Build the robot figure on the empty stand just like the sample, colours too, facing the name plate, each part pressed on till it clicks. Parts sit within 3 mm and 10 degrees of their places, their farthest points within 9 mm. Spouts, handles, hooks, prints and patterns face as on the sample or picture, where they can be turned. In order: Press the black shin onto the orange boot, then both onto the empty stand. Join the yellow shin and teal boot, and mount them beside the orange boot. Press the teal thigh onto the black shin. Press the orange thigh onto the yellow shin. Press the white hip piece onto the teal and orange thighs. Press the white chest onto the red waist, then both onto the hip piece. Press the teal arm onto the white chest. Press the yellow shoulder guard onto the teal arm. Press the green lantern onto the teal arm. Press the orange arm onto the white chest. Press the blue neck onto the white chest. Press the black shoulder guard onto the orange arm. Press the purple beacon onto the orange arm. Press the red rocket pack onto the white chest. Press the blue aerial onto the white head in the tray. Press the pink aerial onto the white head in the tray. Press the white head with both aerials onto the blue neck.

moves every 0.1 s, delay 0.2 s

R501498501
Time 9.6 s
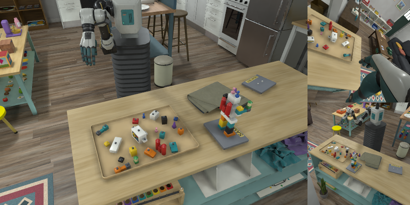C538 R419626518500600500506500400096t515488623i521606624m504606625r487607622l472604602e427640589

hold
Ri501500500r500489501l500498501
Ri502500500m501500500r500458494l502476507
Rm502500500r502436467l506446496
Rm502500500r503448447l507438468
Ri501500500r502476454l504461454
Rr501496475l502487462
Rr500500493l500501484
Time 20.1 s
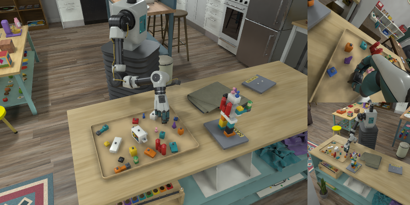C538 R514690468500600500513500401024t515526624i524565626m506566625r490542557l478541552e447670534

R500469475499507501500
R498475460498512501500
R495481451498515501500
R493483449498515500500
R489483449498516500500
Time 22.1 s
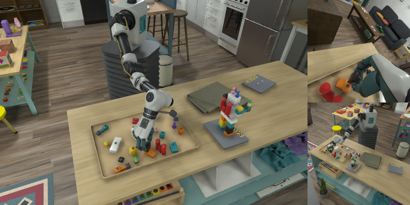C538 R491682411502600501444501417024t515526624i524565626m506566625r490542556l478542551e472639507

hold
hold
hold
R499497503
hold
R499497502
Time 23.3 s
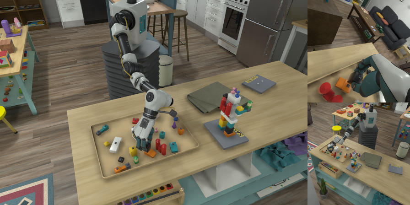C538 R491682412502600500444501417024t516526624i524566626m506566625r490543556l478542551e471640507

R503505509
R502506506499500499500
R501505503
R499504502
R499503502
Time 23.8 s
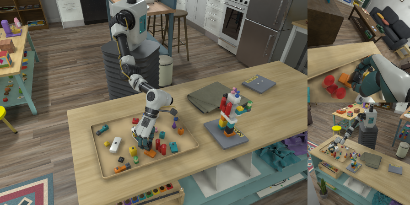C538 R493685415503600499445501416024t516526624i524566626m506566625r490543556l478542551e468644509

R499503502
R499503502
hold
hold
hold
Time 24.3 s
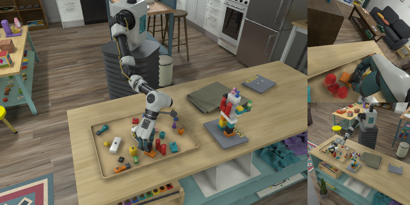C538 R493688415504600499445501416024t516526624i524566626m506566625r490543556l478542551e468645510

R499502502
R499504502
R499506503
R499508503
R499509503
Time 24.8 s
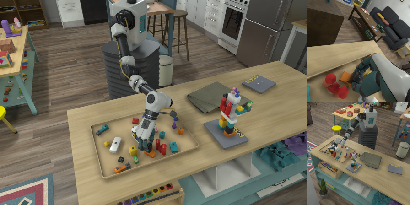C538 R493688415504600498445500416024t516526624i524566626m506565625r490543556l478542551e468645510

hold
R500509503
hold
Rt501523493m500491497
hold
hold
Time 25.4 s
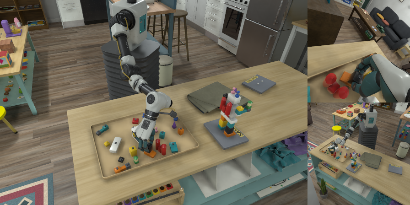C538 R493688415504600497445500416024t516526624i524565625m506565624r490543556l478542551e468645510

R499505502
R499503502
R500501502
R500499502
hold
R500499502
hold
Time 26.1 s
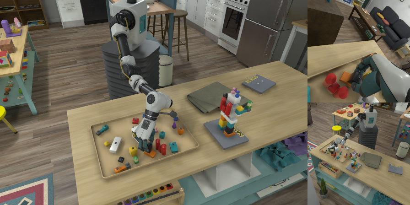C538 R493688415503600498445501416024t516526624i524565625m507565625r490543556l478542551e468645510

hold
R499490502
R499480502
R500467501500499500500
R503458501501497500500
R507449499502491499500
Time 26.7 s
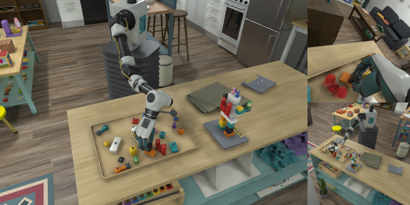C538 R493684415503600499445501416024t515526624i524565626m507566625r490543556l478542551e467644509

R510444497504486498500
R511445497504482498500
R511446498503481499500
R509448499502480499500
R507449500501481499500
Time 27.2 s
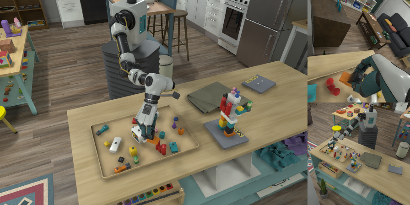C538 R497659414505600504464506407024t515526624i524565626m507566625r490543556l478542551e469634504

R504450501500481499500
R503451502500480499500
R501452503499481499500
R500454503498481499500
R499458504497482499500
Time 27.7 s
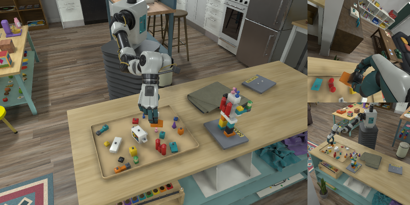C538 R500635413504600507497508400024t515526624i524565626m507566625r490543556l478542551e471622499

R498462504497484499500
R496466504496486500500
R496471503497488500500
R498482503498493500500
hold
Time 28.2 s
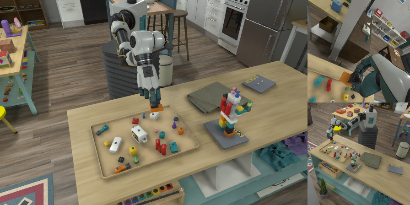C538 R499616414503600503525502403024t515526624i524565626m507566625r490543556l478542551e470613497

R500498502
hold
hold
hold
B501501503
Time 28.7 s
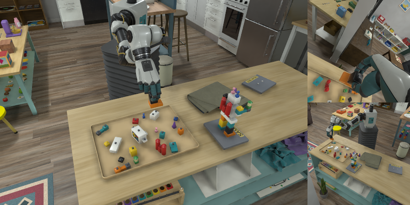C538 R499613414503600502529501404024t515526624i524565626m507566625r490543556l478542551e470612497

B503502513
B507505528
B510507542
B513510554
B515512563
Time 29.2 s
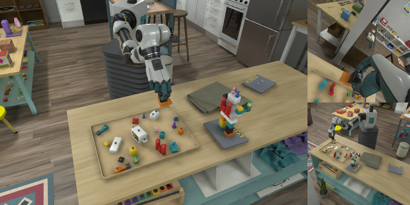C538 R517613418503600503536501407024t515526624i524565626m507566625r490543556l478542551e483612498

B517513570
B517513572
B517513572
B516512569
B515511562
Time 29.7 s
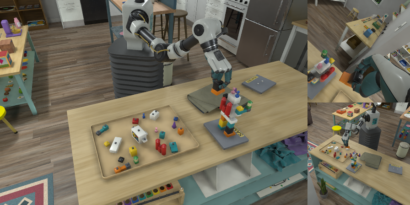C538 R579614441502600503559501419024t515526624i524565626m507566625r490543556l478542551e524612509

B513510553
B509507540
R497497501500499499500 B506504527
Rt503522494i499487496m499490497 B503502513
B502501508
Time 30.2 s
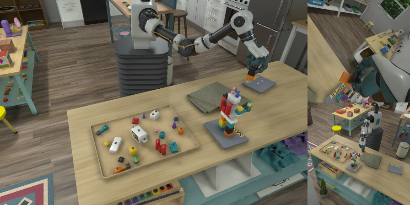C538 R618613466502600503573501432024t515526624i524565626m507566625r490543556l478542551e550612523

B505500517
R500499503 B510501532
B514502545
B517502557
B519502566
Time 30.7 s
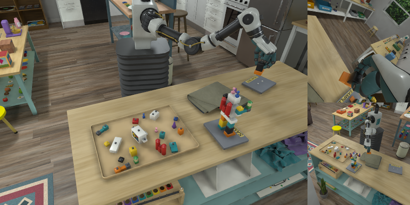C538 R634613478502600504579501439024t516526624i525565625m506566625r490543556l478542551e563613530

R499498501 B521503571
B521503572
B521503571
B519503566
B517502558
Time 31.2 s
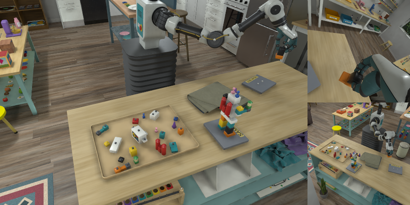C538 R679614525500600504592501462024t516526624i525565625m506566625r490543556l478542551e597612556

B514502549
B511501536
B506501521
hold
hold
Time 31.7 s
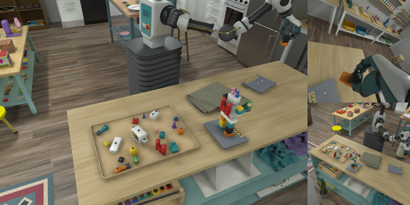C538 R700613560500600504597501477024t516526624i525565625m506566625r490543556l478542551e613613576

hold
hold
hold
hold
hold
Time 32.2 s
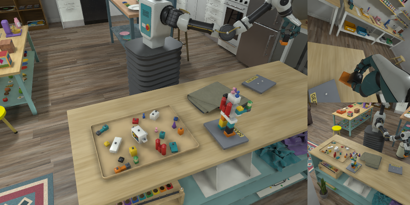C538 R700613559500600504597501477024t516526624i525565625m506566625r490543556l478542551e613612576

hold
hold
hold
hold
R500510502499495500500
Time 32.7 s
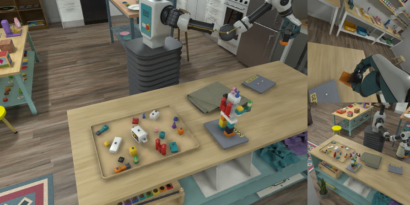C538 R700613559500600504597501477024t516526624i525565625m506566625r490543556l478542551e613612576

R501522504498489501500
R501532505498485502500
R501534505498483501500
R499539505499482501500
R498542505499480501500
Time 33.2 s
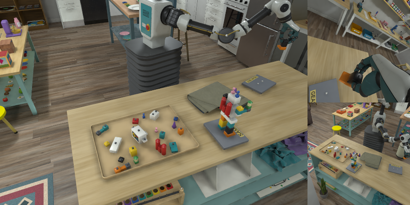C538 R701625561497600501600503496024t516526624i525565625m506566625r490543556l478542551e611618572

R496543506499480501500
R494545506500479500500
R491546506501480500500
R488546504501480500500
R484547504502480500500
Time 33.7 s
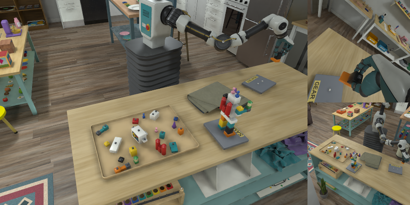C538 R699648563496600499595504530024t516526624i525565625m506566625r490543556l478542551e604627563

R482547503503480499500
R482545503503483498500
R484540502503487498500
R489531502502492499500
R494521501
